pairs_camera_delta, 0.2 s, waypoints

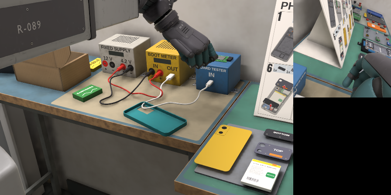R 136 -85 975, 22 70 68, 79 28 -55, 6, tips 17 30 104, 18 66 105, 6 36 86, -9 31 78, -18 32 70. Base. Camera 505, -8 -88 -46

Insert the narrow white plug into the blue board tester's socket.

position x=-3 y=-5 z=-7 rotation rx=-0.1 ry=-0.4 rz=-0.4 grip=-1 thumb thumb_x=+0 thumb_y=-1 thumb_z=+0 index index_x=+0 index_y=+0 index_z=+0 middle middle_x=+0 middle_y=+0 middle_z=+0 ring ring_x=+0 ring_y=+0 ring_z=-2 little little_x=+0 little_y=+0 little_z=+0 | base forward=+0 left=-1 turn_left=+0.0
